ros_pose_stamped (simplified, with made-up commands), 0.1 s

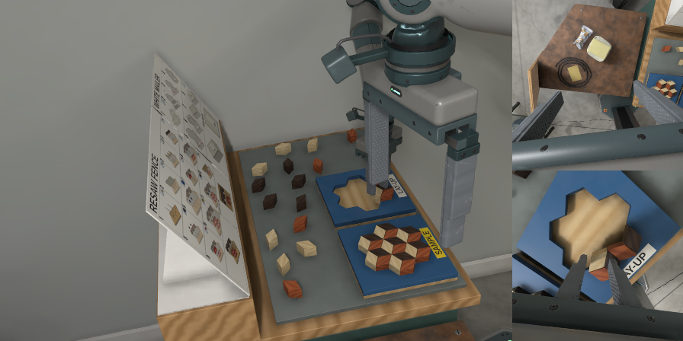R 305 -395 66, 5 1 -100, -96 -26 -5, 39. L 647 197 549, 0 0 -100, 0 -100 0, 128. Base. Camera 965 610 955, -26 -79 -56, -91 39 -13
right_pose: {position: {x: 0.3046, y: -0.3948, z: 0.0658}, orientation: {x: -0.794, y: 0.607, z: -0.016, w: 0.018}}
right_gripper: {position: 0.0389}
left_pose: {position: {x: 0.6466, y: 0.1974, z: 0.5495}, orientation: {x: -1.000, y: 0.000, z: 0.001, w: 0.000}}
left_gripper: {position: 0.1280}
base: {forward: 0.0000, left: 0.0000, turn_left: 0.000}

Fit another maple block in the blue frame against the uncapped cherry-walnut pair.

right_pose: {position: {x: 0.3093, y: -0.4115, z: 0.0771}, orientation: {x: -0.763, y: 0.646, z: -0.013, w: 0.017}}
left_pose: {position: {x: 0.6465, y: 0.1973, z: 0.5494}, orientation: {x: -1.000, y: 0.000, z: 0.001, w: 0.000}}
